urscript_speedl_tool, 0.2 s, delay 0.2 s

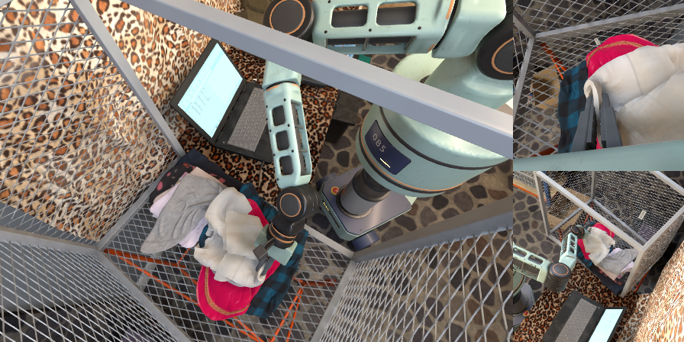R -23 664 22, -41 68 -61, -84 0 55, 5. Camera 1510, -4 90 43, 100 4 0

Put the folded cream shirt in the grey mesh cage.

speedl(in_tool([-0.002, -0.003, 0.002, 0.00, 0.00, 0.00]), a=5)
rq_move(235)
